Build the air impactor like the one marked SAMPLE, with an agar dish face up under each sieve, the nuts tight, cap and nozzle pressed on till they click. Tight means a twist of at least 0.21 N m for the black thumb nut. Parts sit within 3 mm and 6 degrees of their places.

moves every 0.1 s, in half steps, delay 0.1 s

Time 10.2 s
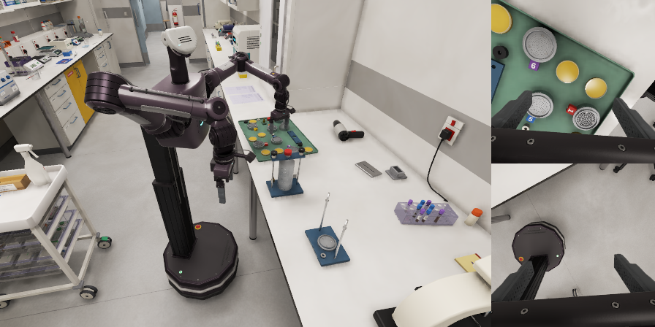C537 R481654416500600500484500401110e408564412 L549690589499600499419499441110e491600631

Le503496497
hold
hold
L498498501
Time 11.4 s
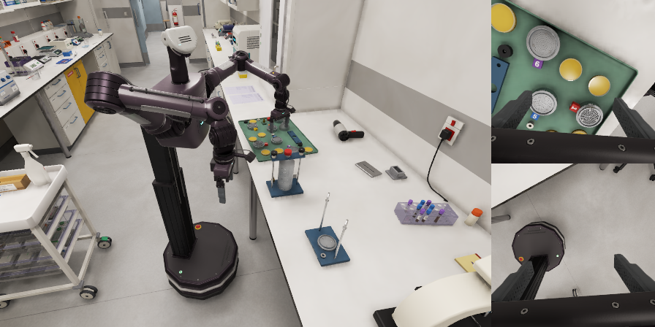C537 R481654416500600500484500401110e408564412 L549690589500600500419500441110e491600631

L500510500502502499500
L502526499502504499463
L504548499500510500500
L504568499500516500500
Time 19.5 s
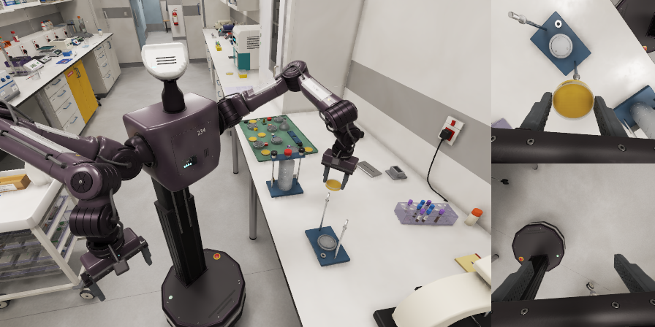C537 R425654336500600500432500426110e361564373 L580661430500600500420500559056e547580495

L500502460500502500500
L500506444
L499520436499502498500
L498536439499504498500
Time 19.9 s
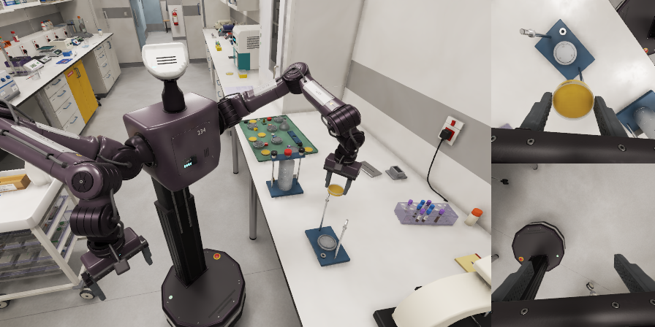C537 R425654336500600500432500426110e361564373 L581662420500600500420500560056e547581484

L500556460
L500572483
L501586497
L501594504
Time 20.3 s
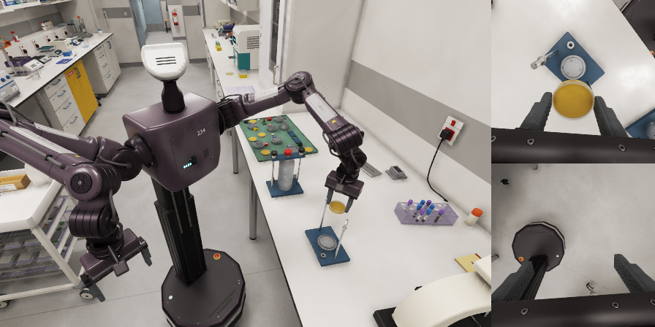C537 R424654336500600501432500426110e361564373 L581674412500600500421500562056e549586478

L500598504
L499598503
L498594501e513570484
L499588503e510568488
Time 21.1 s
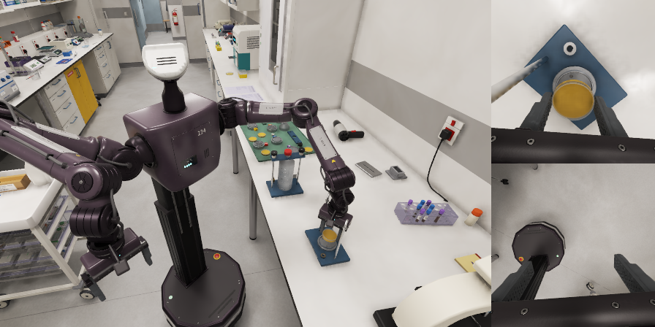C537 R425654336500600500432500426110e361564373 L581714412500600500421500562056e554609473

L498510501
hold
L499498503
hold
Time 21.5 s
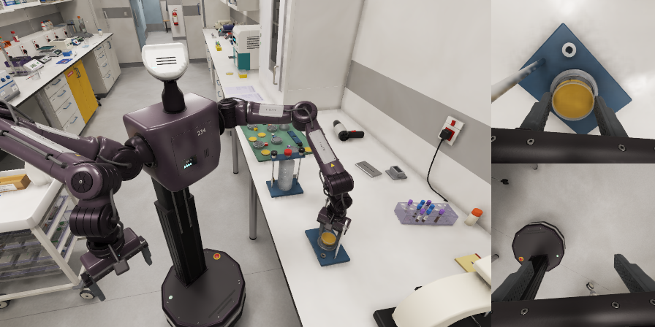C537 R425654336500600500432500426110e361564373 L581716412500600500421500562056e554610472

hold
hold
hold
L501498502
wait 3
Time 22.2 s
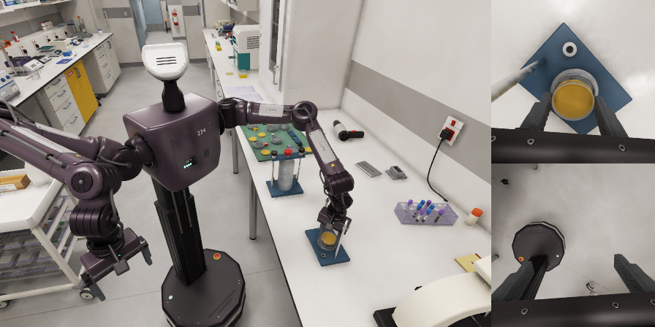C537 R425654336500600500432500426110e361564373 L581716412500600500421500562056e554610472

L497502503
L495508504
L495514504
L497516503
L499514503
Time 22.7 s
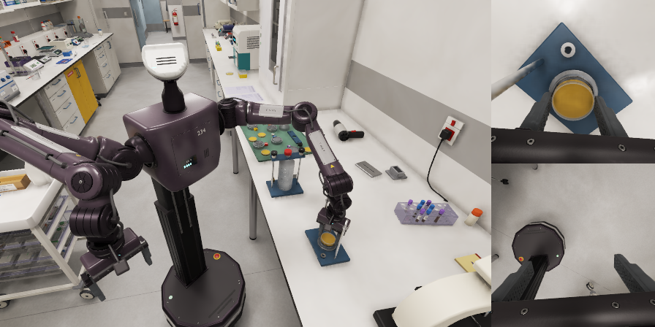C537 R425654336500600500432500426110e361564373 L581718412500600500421500562056e554612472

L499510503
L499504503
hold
hold
L499502503501500502512
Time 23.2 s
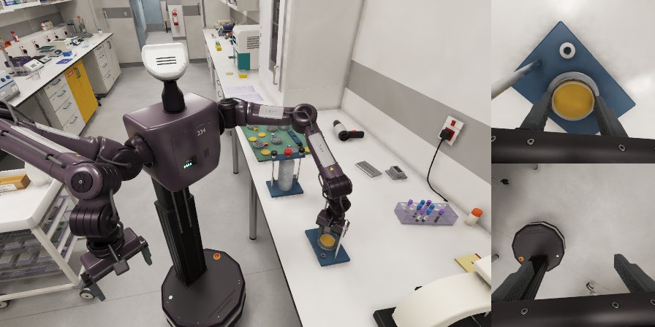C537 R424654336500600500432500426110e361564373 L581720412501600500421500562056e553613472

hold
hold
hold
hold
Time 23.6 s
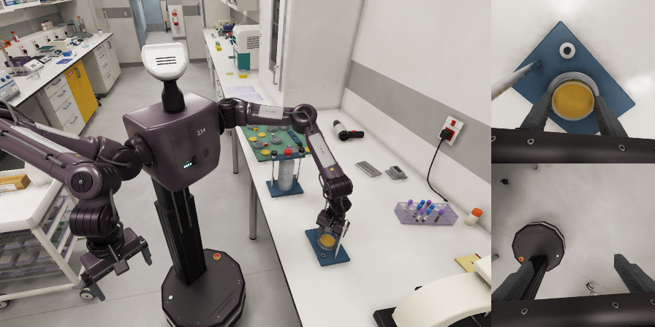C537 R424654336500600500432500426110e361564373 L581720412500600500421500562057e553613471

L499500503
L499492503
L499480503
L499460503
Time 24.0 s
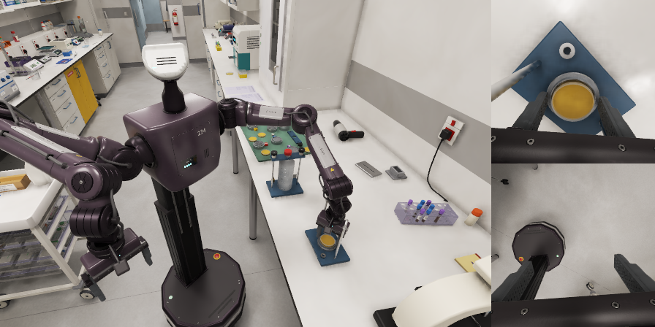C537 R425654336500600500432500426110e361564373 L581720412500600500421500562068e553612472

L499434503
L499412503
L499398503e496448512
L497390503e492442514
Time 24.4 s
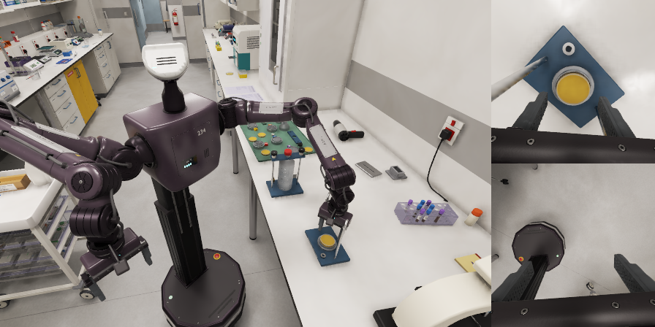C537 R425654336500600500432500426110e361564373 L581704412500600500421500562068e553603476

L499388503500500500500e490444506
L499388503
L498390501e482444498
L497402510e479442502
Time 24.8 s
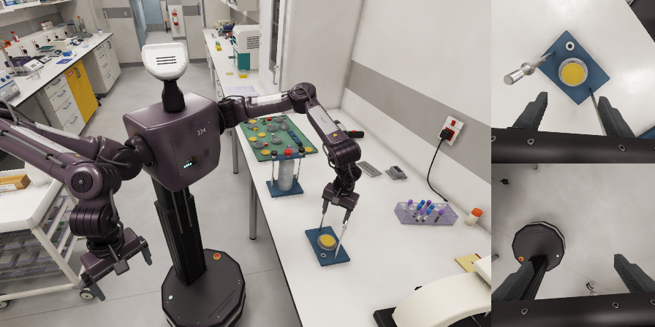C537 R425654336500600500432500426110e361564373 L581679412500600500421500562068e551590479

L495420526e482450513
L493440543e484458532
L492460563e491472550
L490480564e497488553
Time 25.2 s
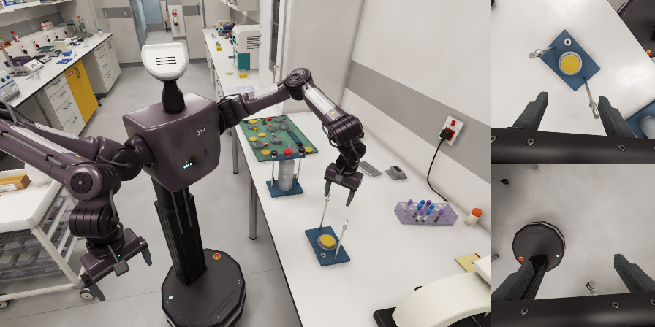C537 R424654336500600501432500426110e361564373 L580664417500600500421500562068e548582484

L493494548
L497498527
L499498509
hold
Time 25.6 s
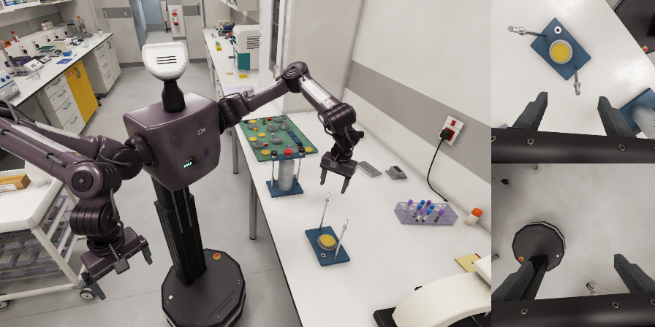C537 R425654336500600500432500426110e361564373 L579662427500600500421500562068e547580494

hold
hold
B498502504
B491509514
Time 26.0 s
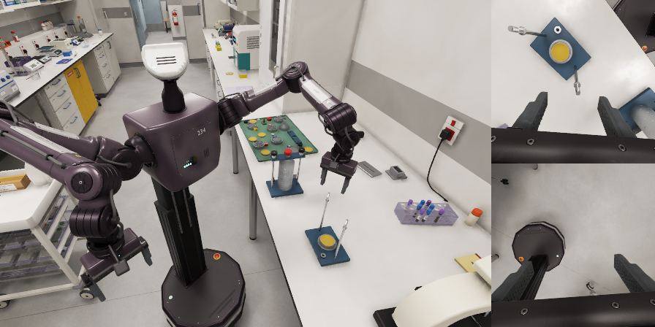C537 R425654336500600500432500426110e361564373 L578662427500600500421500562068e547580494

B482519529
B472529543
L502500521 B465536554
B459540562
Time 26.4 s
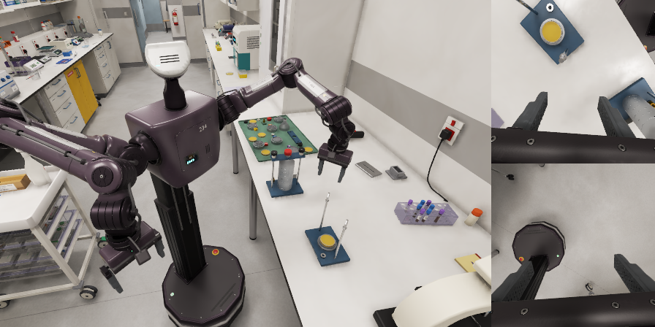C537 R437655348500600501440501420110e371564382 L580662454500600501415499553068e541581526

B457542566
B457542566
B461538561
B466533553
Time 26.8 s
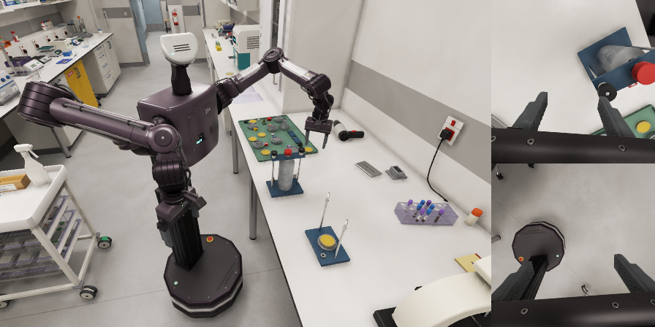C537 R456654380500600500457500410110e386564397 L576662513500600499406500535068e524580571

B474526542
B483518528
B492508513
hold
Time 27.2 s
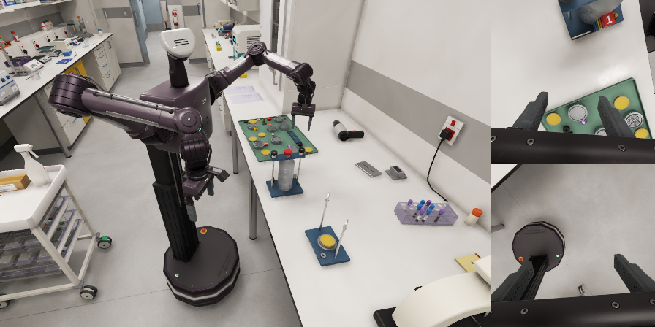C537 R464654398500600500468500405110e392564405 L568662544500600499403500525068e513580591

hold
hold
hold
hold
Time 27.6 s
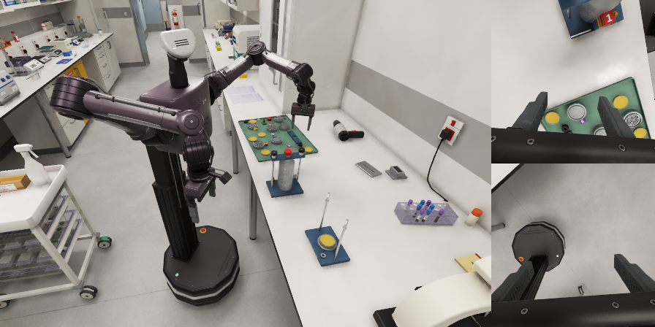C537 R465655396499600501467501405110e391564405 L569662541500600500403500525068e513580590

hold
hold
hold
hold
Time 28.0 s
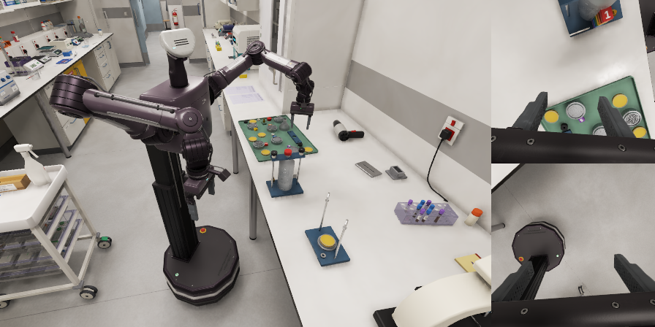C537 R464654398500600500468500405110e391564405 L568662543500600500403500525068e513580591

L498506505
L498516518
L498534535
L501548549500502500517
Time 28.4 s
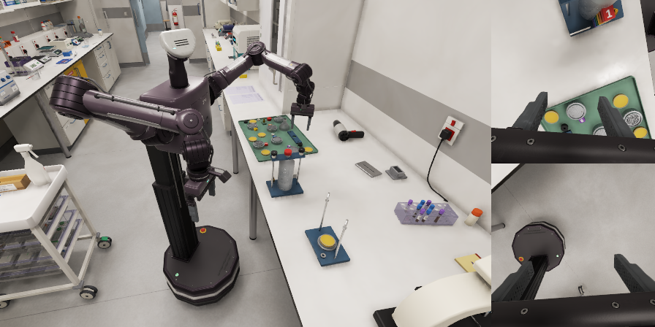C537 R464654397500600500468500405110e391564405 L569665544500600500403500525068e513583593

L504564561
L506574566499502498500
L506578571499504498500
L506578571e497546531
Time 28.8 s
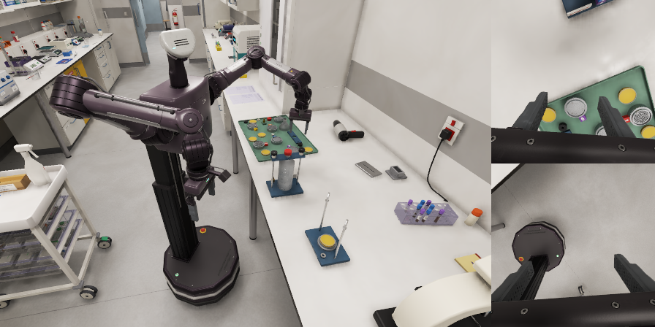C537 R465654397500600500468500405110e391564405 L570680558500600500404500527077e512591601

L503576570500502500500e499560530
L503576570500504500500e497558527
L506578571e494552524
L507574568499502498500e498554516
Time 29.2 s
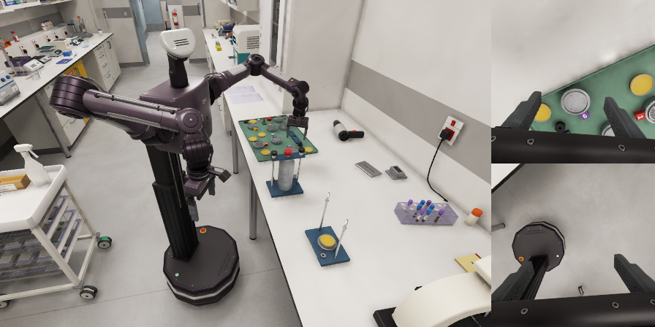C537 R464654397500600500468500405110e391564405 L572697573499600500404500529085e511603608

L504566561e495544515
L501554549502502499500e497534510
L501536532
L499522520
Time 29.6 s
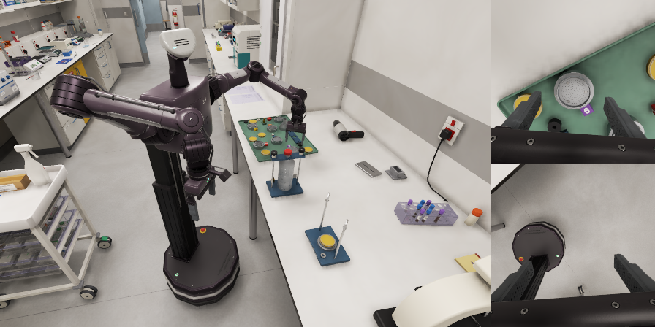C537 R465654397500600500468500405110e391564405 L573711586500600500405499530085e510611610

L499508509499500498500
hold
hold
hold
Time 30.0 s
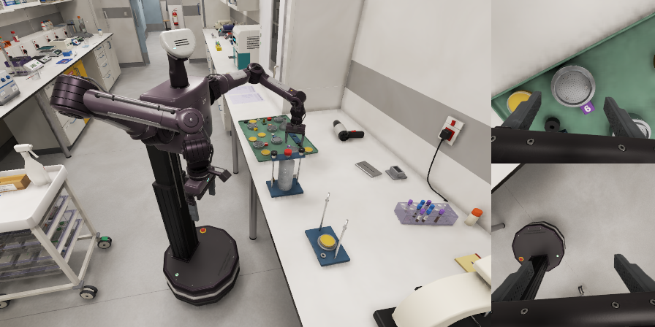C537 R464654397500600500468500405110e391564405 L573713587500600500405500531085e510611610

hold
hold
L497498499
L497498497
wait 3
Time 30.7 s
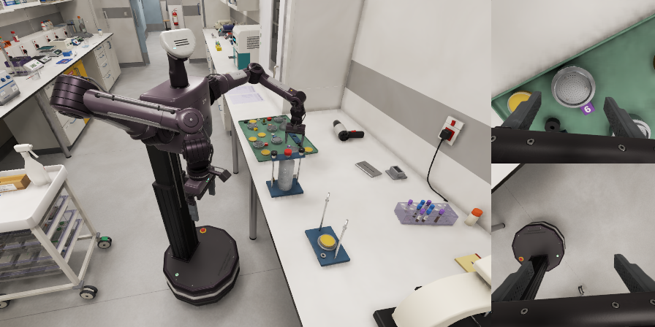C537 R464654397500600500468500405110e391564405 L573713587500600500405500530085e510611610

L498506501
L497514499
L497530499
L497542499
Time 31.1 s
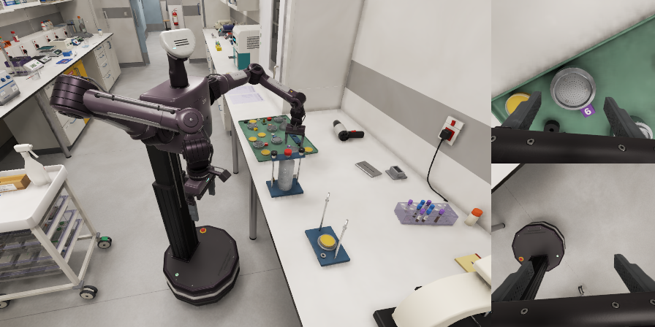C537 R464654397500600500468500405110e391564405 L573717587500600500405500530085e511613609

L496544500
L497538499
L498528501
L497518499500500500484
